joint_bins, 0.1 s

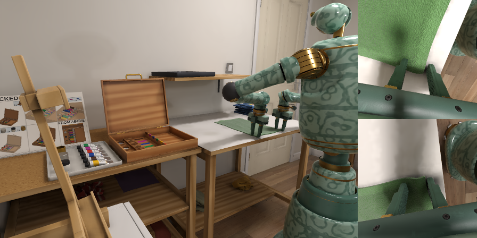R joints 46 32 -68 115 84 -120 22, 378 -117 14, 8 0 -100, -100 1 -8, 37. L joints 71 33 -97 115 85 -96 25, 377 113 14, 8 1 -100, -100 0 -8, 37. Torso joints 331. Base. Camera -440 1143 397, 83 -51 -23, -52 -85 0

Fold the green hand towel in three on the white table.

128 128 128 127 127 129 126 80 128 129 129 128 128 130 125 79 128 128 128 128
